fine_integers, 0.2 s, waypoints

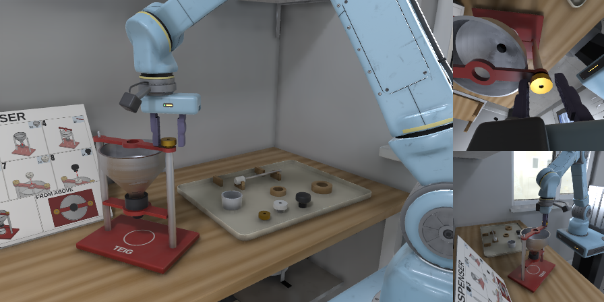R 507 205 249, 0 1 -100, -67 -74 0, 37. Base. Camera -119 508 441, 77 -57 -30, -59 -81 1
50750,20498,24912,-29238,11351,53,3687,0,0,0

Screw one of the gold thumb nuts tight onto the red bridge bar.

50011,20799,24909,-31091,4214,69,3687,2,11,0
